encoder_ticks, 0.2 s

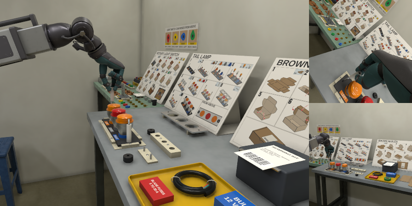R joints -6 106 56 19 -73 -31, 644 138 135, 1 1 -100, 80 60 1, 5, tips 15 38 122, 23 58 122, 7 57 122, -8 29 64, -17 31 57. Torso joints 510. Base. Camera 727 -732 282, 9 97 -23, 100 -9 3
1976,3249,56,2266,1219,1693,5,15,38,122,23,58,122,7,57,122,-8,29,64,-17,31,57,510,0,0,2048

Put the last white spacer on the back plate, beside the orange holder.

1974,3249,53,2265,1220,1695,0,16,50,117,22,53,121,6,51,120,-8,29,64,-17,31,58,510,0,0,2048
